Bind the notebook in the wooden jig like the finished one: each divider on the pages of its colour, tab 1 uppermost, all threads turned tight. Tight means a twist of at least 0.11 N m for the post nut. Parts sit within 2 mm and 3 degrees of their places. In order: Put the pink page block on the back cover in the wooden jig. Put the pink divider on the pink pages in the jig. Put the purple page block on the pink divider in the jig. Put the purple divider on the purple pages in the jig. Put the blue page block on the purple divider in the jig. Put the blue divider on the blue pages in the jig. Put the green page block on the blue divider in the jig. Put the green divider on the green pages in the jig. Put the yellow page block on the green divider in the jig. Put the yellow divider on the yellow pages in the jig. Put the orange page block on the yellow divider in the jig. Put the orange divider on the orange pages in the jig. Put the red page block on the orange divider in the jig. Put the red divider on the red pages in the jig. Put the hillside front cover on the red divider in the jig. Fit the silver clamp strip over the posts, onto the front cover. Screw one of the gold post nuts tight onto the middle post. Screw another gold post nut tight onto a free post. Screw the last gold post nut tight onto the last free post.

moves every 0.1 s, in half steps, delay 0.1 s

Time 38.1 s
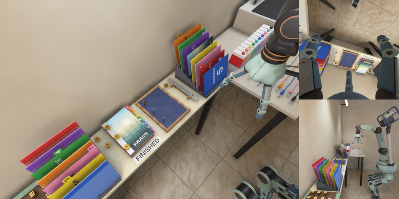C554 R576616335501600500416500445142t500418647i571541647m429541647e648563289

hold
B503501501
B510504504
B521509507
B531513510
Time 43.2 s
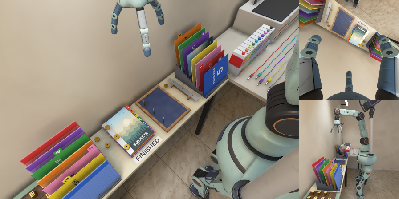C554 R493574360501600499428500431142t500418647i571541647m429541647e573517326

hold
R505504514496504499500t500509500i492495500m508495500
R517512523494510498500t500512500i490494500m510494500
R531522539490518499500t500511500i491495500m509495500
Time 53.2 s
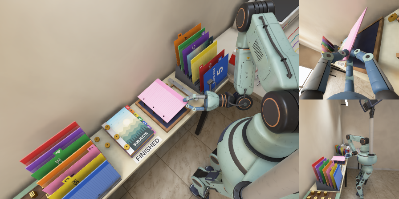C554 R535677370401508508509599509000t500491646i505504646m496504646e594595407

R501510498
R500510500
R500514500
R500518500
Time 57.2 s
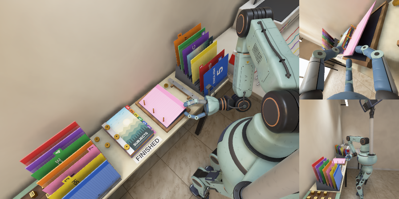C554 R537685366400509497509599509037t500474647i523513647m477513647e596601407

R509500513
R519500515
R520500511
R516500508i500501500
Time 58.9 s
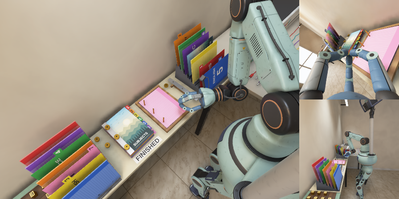C554 R526667361402512483507595531005t500489644i509505643m492505642e580578401

R405454452537472499500
R406456450537472499500
R408458449537472499500
R406458448537472499500
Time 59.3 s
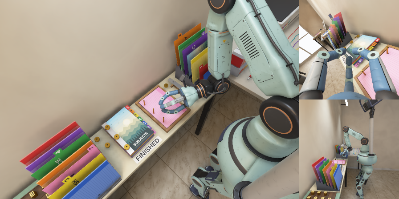C554 R506657350408521467498583556019t500482647i515509647m485508646e555558383

R404458448537472499500
R406460448536474497500
R406460448538474498500
R404460448538472498500
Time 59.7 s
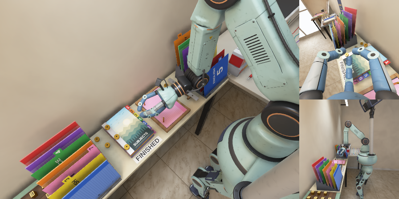C554 R485649338417533456485564575019t500482647i515509647m485509647e546542360

R404462448538472498500
R407464446538474498500
R405466444538474498500
R410476443538472498500
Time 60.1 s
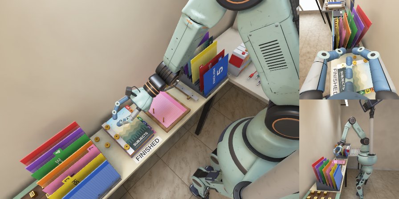C554 R465641326427548450468540586019t500482647i515509647m485509647e545533341

R413486444536474497500
R426496450532478498500
R441504458525482498500
R461510469518486501500
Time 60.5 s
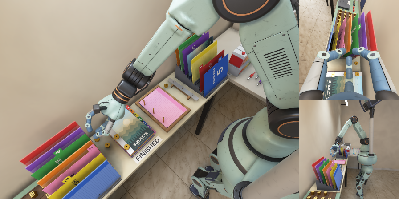C554 R447638313438562452452518586019t500482647i515509647m485509647e541533332

R476512479510492501500
R490506491
R497502497502500501500
hold
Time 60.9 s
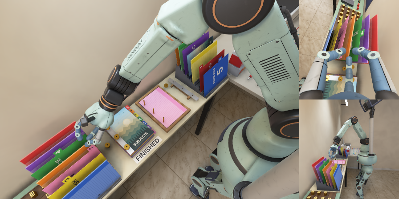C554 R441640308442566453446511583019t500482647i515509647m485509647e537535329

hold
hold
R503514497
R504530493
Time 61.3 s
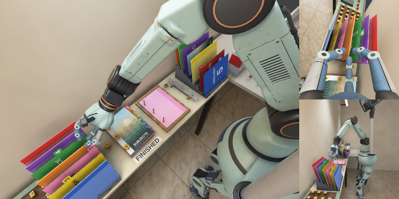C554 R441640308441567454446510583019t500482647i515509647m485509647e537535329

R507542489
R507546487
R506536491
R503522495
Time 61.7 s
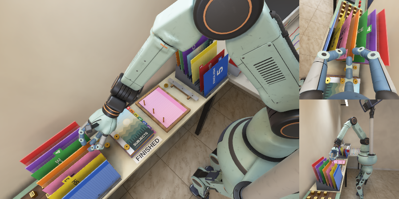C554 R442648306441567454446510583019t500482647i515509647m485508647e533538329

R503510497
hold
R500500500
hold
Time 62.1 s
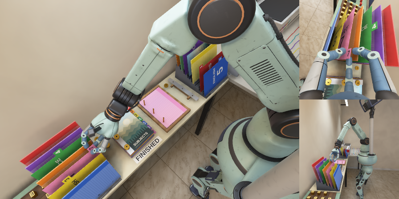C554 R443651306441566454446510583019t500482647i515509647m485508647e532540329

Rt500505500i496497500m504498500
hold
Rt500505500i495497500m505498500
Rt500505500i495498500m505497500
Rt500505500i495498500m504497500
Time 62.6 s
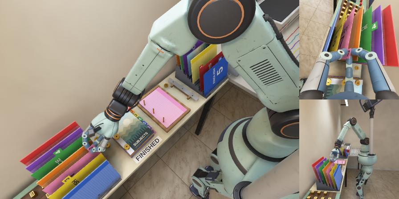C554 R443651306441567454446510583009t500488647i511506647m489506647e532540329

Rt500505500i495497500m505497500
Rt500500499i495496500m505497500
Rt500507496i491494494m509495494
Rt500520488i477486481m522486482
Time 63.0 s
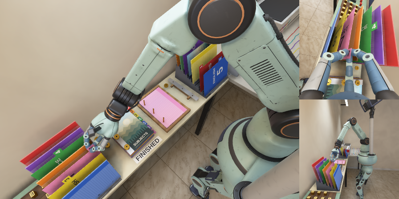C554 R443651306441567454446510583002t500489647i507504648m493504648e532540329

Rt500530479i467481466m533481466
R500498500t500531476i465479462m535480462
R499492504t500530477m534480464
R498482508i466479463
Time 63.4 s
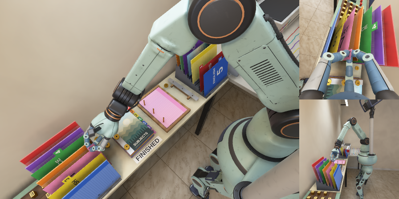C554 R443651306441567454446510583000t500493645i505504646m495503645e532540329

R502468515
R508456523
R521450537
R538452551498502501500
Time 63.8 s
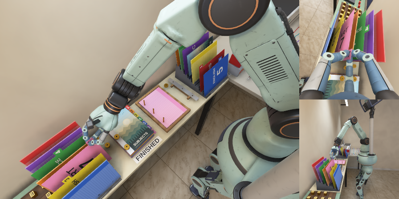C554 R443645309441566454446510583000t500493645i505504646m495504645e536536329

R557462567497502503500
R573474577495502505500
R582488582493502504500
R588496583493504504500
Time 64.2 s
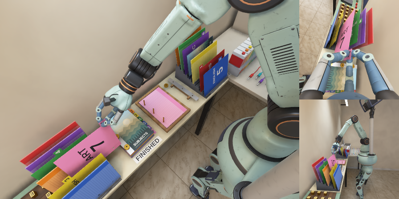C554 R457636324439563452447511584000t500493645i505504646m495504645e547530335

R590504582491506504500
R591510578486510505500
R592514574480516505500
R590516565476520504500
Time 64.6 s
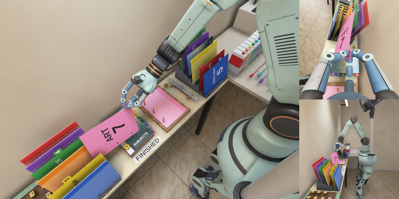C554 R474636340434558451450516585000t500493645i505504646m495504645e556527343

R583520555470524503500
R579524546466528503500
R571526535464530505500
R565526529462530502500
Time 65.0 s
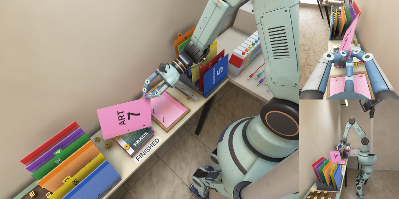C554 R492639353424545453465533588000t500493645i505504646m495504645e561531356

R559528526462528502500
R558528524462528502500
R555530521462530502500
R553530520462530502500
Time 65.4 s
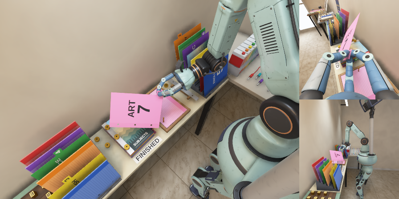C554 R507645359412529462486560579000t500493645i505504646m495504645e565539371

R553530520464528505500
R555532521464528505500
R553534520462528502500
R551534520462530502500
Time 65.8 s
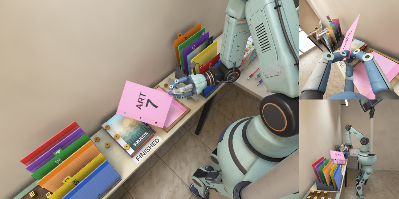C554 R519652365404517476499580560000t500493645i505504646m495504645e572552386

R549536517462530502500
R551540518462530502500
R549544517462530502500
R546546514465528501500
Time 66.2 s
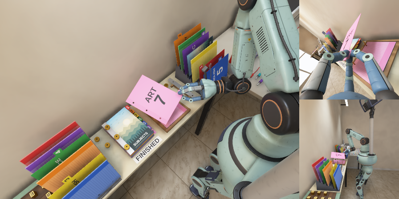C554 R530660369401511494509594534000t500493645i505504646m495504645e584568398

R541544511471526501500
R533542507475522500500
R522534504482516499500
R514526502488510499500
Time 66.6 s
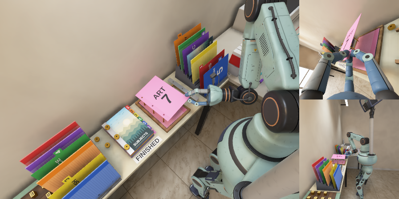C554 R538669372401511510512599511000t500493645i505504646m495504645e597583404

R506514500
hold
hold
R498508501502500499500
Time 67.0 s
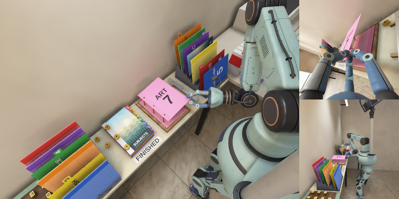C554 R539672372402512513513599507000t500493645i505504646m495504645e599588405

R498518501504500499500
R496522501504500501500
R496520501504502501500
R498512499
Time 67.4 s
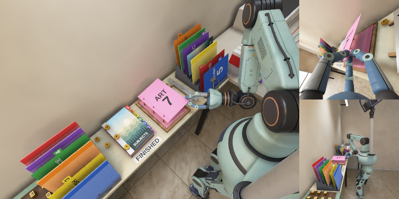C554 R538675372402512513513599509000t500493645i505504646m495504645e598591406

hold
hold
hold
R500504500
R500508500
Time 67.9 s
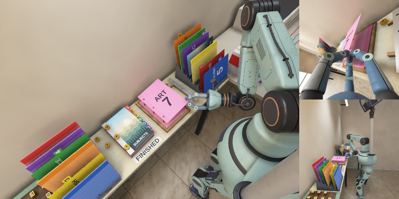C554 R538676372402512514513599510000t500493645i505504646m495504645e598593406

R500510500
R500512500
R500516500
R500518500
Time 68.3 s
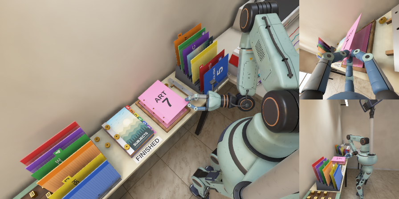C554 R538679372402512514513599510000t500493645i505504646m495504645e598596407

R500522500
R500526500
R500522500
R500516500
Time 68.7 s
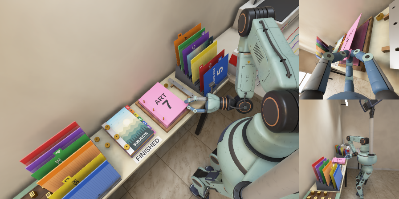C554 R538684372402512514513599510000t500493645i505504646m495504645e597601407

R500508500
hold
hold
Rt500523484i472483474m528484475
Rt500508495i489494493m511494493
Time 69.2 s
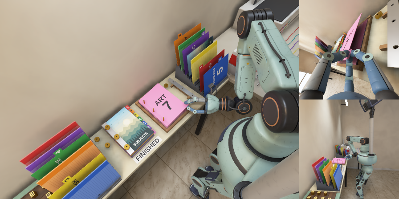C554 R538686372402512514513599510000t500493645i505504646m495504645e597603407

Rt500499500i501500500m499500500
Rt500497500i502501500m498501500
Rt500496500i504502500m496502500
Rt500492500i507504500m493504500
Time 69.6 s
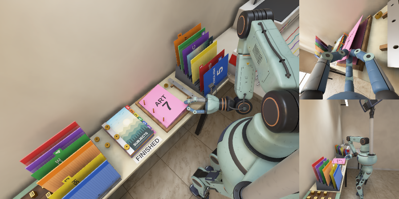C554 R538686372402512514513599510003t500489646i507505646m493505646e597603407

Rt500492500i507503500m493504500
Rt500496501m495503501
Rm497501501
hold
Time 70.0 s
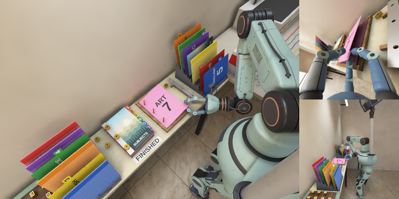C554 R538686372402512514513599510018t500482647i514508646m486509646e597603407

R504500499500498500500
R525494492504496499500i501501500
R541484484509492498500
R527472476513486497500
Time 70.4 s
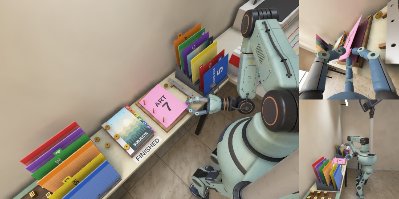C554 R542685371401512512513598513019t500482647i515509646m485509647e601602407

R497464472521480497500
R456456470528474497500
R426448468532468496500
R405446467533466494500
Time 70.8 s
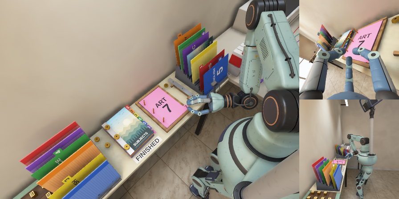C554 R538676364401513498512594531019t500482647i515509646m485509647e601593406

R397448469533468494500
R395448468534470497500
R395448468534470497500
R393448468532470496500
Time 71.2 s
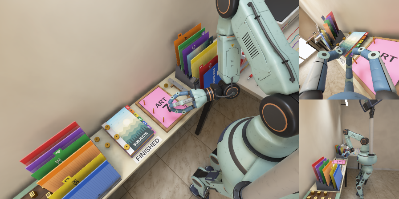C554 R516665357405521478505582556019t500482647i515509646m485509647e568572396

R393448468532472496500
R391448465532472496500
R393450466533472494500
R395452466533472494500
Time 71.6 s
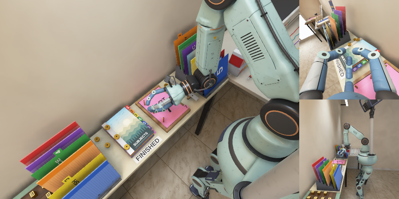C554 R492654348412531464492566575019t500482647i515509646m485509647e550550372

R393450466532472496500
R391452465532472496500
R392454463533474494500
R392454461535474495500
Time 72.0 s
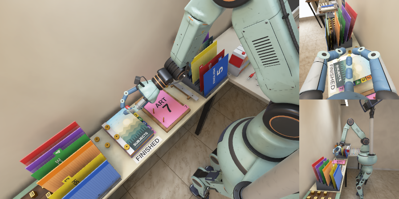C554 R469644340423544455477547585019t500482647i515509646m485509647e546537352

R392456461534472497500
R390462461535472495500
R393472459533472494500
R402488456530474496500
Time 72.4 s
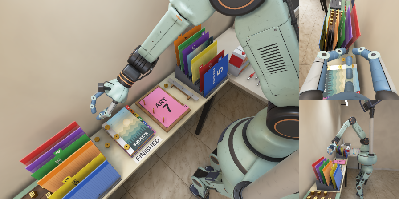C554 R446636331435559453460526588019t500482647i515509646m485509647e543534340

R416508457528478497500
R439524463521484499500
R462536471513488499500
R484536481506494500500
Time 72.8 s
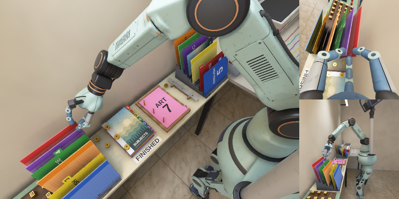C554 R430639322444569455446511584019t500482647i515509646m485509647e533540335

R497532489
R503522495
R502514499500500500500
hold
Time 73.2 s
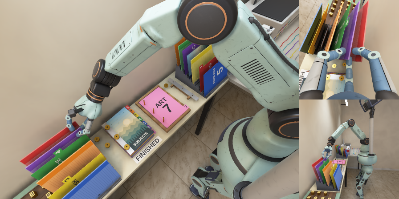C554 R429645320445570455445509583019t500482647i515509646m485509647e529544334

hold
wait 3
Rt500506500i496498501m504497500
hold
Rt500506500i496498500m505497500
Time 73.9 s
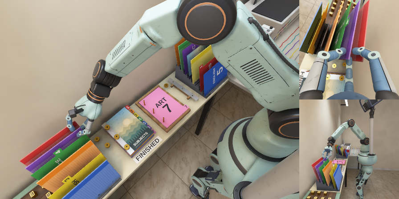C554 R429645320445570455445509583018t500484647i515509647m486508647e528544334

Rt500506500i494497500m505497500
Rt500501500m505497500
Rt500500499i495497499m506497499
Ri494496499m506496499
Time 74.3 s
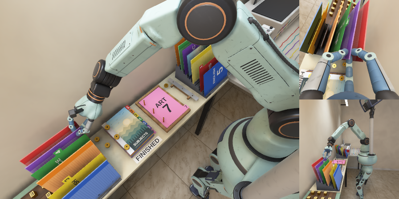C554 R429645320445570455445509583007t500489648i510506648m490506648e528544334

Rt500515492i484490489m516490489
Rt500527484i472483476m528483475
Rt500535475i464479461m536479460
R500494500t500533476i466479463m535479462
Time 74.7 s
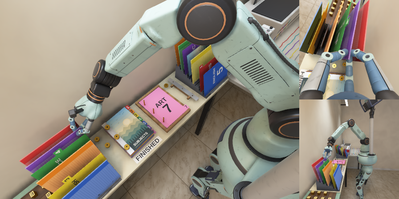C554 R429645320445570455445509583000t500490646i505504646m495504647e528544334

R499486504i466479463
R501474511
R504460518
R515450531497502503500
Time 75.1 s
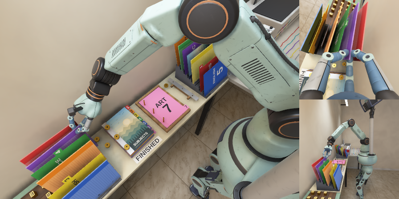C554 R429642320445570455445510583000t500491646i505505646m495504646e530543334

R531450547494502507500t500531477
R550460561491502510500
R568474572489506512500
R581492577484508512500
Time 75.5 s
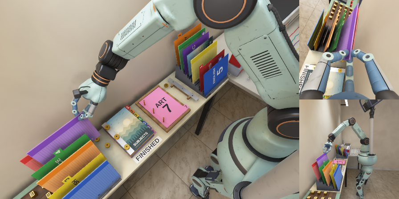C554 R435632330441566453445510583000t500491646i505505646m495504646e537537338

R591506580482508514500
R595516579482512514500
R599520573479516511500
R601524566475518510500
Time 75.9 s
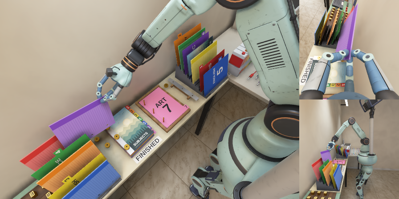C554 R452632345433555450449515585000t500491646i505505646m495504646e547534347

R603530558471522507500
R601534547467524506500
R596536536464526505500
R590538526462528502500
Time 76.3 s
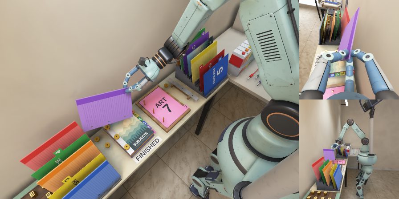C554 R476637360421539453463531587000t500491646i505504646m496504646e554536359

R585538514460528502500
R580536509460528502500
R575536507460528502500
R571536504460528502500
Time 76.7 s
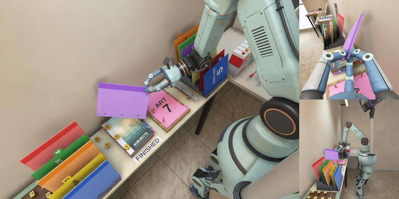C554 R494645365411525462481556581000t500491646i505504646m496504646e559544373

R567534503460528502500
R567534503460528504500
R563534504460528504500
R563536504460528502500
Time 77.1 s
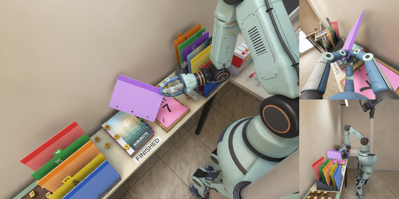C554 R509652366404514477496577563000t500491646i505504646m496504646e565556387

R563538506460528502500
R561542506462528502500
R561548506462528502500
R554550506465526501500
